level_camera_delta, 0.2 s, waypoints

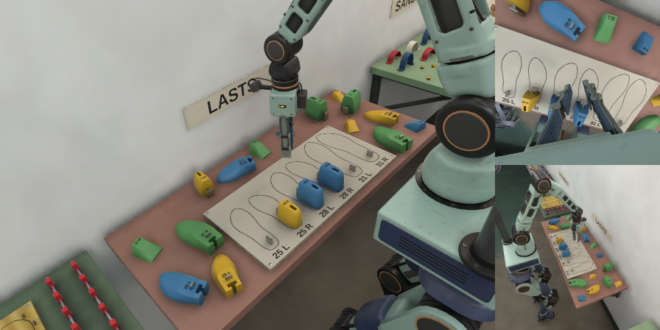R 49 607 790, 0 100 0, 23 0 97, 28. Base. Camera 724, -6 64 76, 100 10 0

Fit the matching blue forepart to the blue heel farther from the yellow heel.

R451507524500464501500 B500500500
